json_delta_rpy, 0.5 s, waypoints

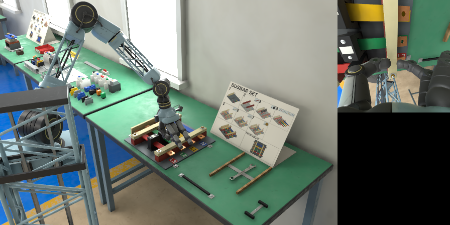R 135 -566 89, -19 -7 -98, -90 -39 21, 13, tips 0 -19 158, 30 122 160, 0 17 160, -30 125 157. Base. Camera -1273 -257 1066, 85 -18 -49, -23 -97 -4

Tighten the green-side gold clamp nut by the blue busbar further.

{"arm": {"position": {"x": 19.9, "y": -40.3, "z": 2.3}, "rotation": {"roll": 0.0, "pitch": -0.2, "yaw": 38.1}, "thumb": {"thumb_x": 0.0, "thumb_y": 0.1, "thumb_z": -0.1}, "index": {"index_x": 0.0, "index_y": 2.6, "index_z": -2.4}, "middle": {"middle_x": 0.0, "middle_y": 0.5, "middle_z": 0.1}, "ring": {"ring_x": 0.0, "ring_y": 0.0, "ring_z": 0.1}}}
